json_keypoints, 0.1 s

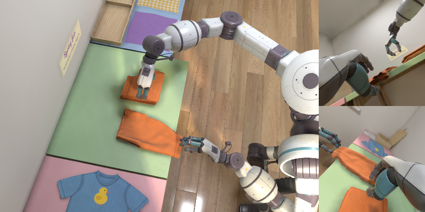R 825 -109 876, 1 5 -100, 18 98 5, 31, tips 21 32 153, 30 84 154, 6 83 154. L 577 86 770, 92 0 -39, -39 -1 -92, 59, tips 21 -18 153, 30 -98 155, 6 -98 155. Base. Camera 654 874 2389, 5 -52 -85, -98 -19 6
{"right": {"points": [824.0, -115.3, 995.8, 820.9, -133.8, 874.6, 830.0, -84.2, 877.4], "thumb": [21.4, 32.5, 152.9], "index": [30.2, 83.5, 154.2], "middle": [5.8, 83.2, 154.3]}, "left": {"points": [466.2, 86.3, 817.0, 561.4, 85.5, 733.9, 592.2, 86.1, 806.8], "thumb": [21.1, -18.3, 153.4], "index": [29.9, -97.7, 154.6], "middle": [5.8, -97.9, 154.5]}, "base": [0.0, 0.0, 0.000]}

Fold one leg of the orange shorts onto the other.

{"right": {"points": [824.1, -115.3, 995.8, 821.0, -133.4, 874.6, 830.1, -84.4, 877.3], "thumb": [21.5, 32.4, 152.9], "index": [30.3, 83.6, 154.2], "middle": [5.8, 83.7, 155.1]}, "left": {"points": [471.1, 86.3, 813.5, 563.9, 86.4, 724.7, 599.5, 87.4, 809.0], "thumb": [21.1, -11.6, 153.4], "index": [29.9, -103.5, 154.6], "middle": [5.9, -104.6, 154.5]}, "base": [0.2, 0.0, 0.000]}
